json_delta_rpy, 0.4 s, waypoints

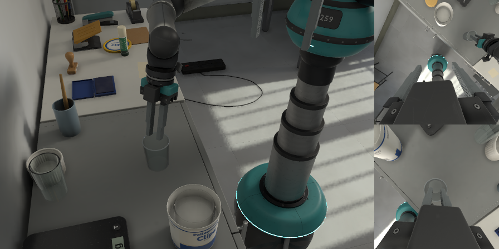R 456 -272 111, 25 0 -97, 0 -100 0, 20. L 401 -22 410, 0 0 -100, 0 -100 0, 80. Camera 961 126 686, -65 -39 -65, -51 86 0

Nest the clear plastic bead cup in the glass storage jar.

{"right": {"position": {"x": -1.3, "y": 0.6, "z": -9.9}}}
